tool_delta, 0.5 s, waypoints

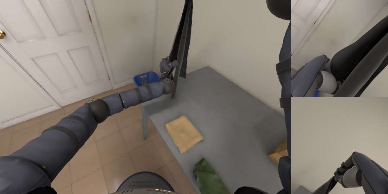R 160 55 553, 54 75 37, 62 -66 42, 0, tips 14 40 125, 20 50 126, 4 49 126, -13 47 122, -28 49 109. L 168 367 579, 72 14 68, 67 12 -73, 8, tips 15 -35 124, 21 -58 125, 4 -58 125, -13 -53 122, -28 -55 109. Base. Head 0 50. Camera 603, 0 77 64, 100 0 0

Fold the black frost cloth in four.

R500499500500500500501t503519493i499489495m500495497r500500500l500501500 L496478491500499499505t500503500i500497501m500497501r500493500l500493500 B500500500
